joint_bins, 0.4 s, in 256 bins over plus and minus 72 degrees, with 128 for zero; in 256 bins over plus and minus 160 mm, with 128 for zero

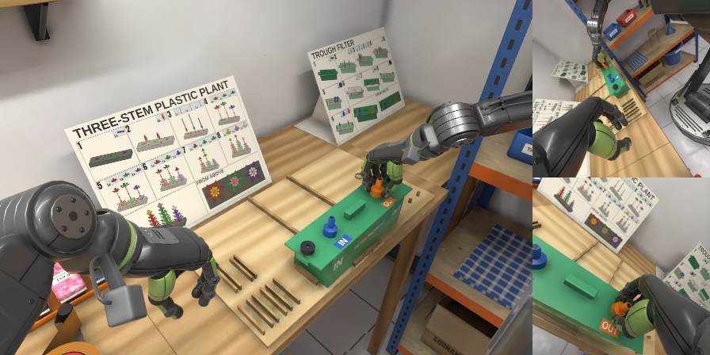R joints 97 81 -113 130 46 -56 64, 411 -308 112, 0 0 -100, 100 1 0, 20, tips 15 30 124, 22 65 125, 4 64 125, -13 59 122, -28 61 109. L joints 87 64 -82 113 116 -67 -44, 388 183 201, -1 0 -100, -1 100 0, 20, tips 15 -30 124, 24 -64 126, 6 -65 126, -10 -40 66, -21 -39 60. Torso joints 459. Base. Camera 110 300 614, 59 -54 -60, -67 -74 0

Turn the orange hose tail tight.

123 97 134 124 135 66 217 12 128 128 128 128 128 128 128 128 128 128 128 128 128 128 128 129 128 128 128 128 127 128 52 128 128 128 128 128 128 128 128 128 128 128 128 128 128 128 126 128 128 128
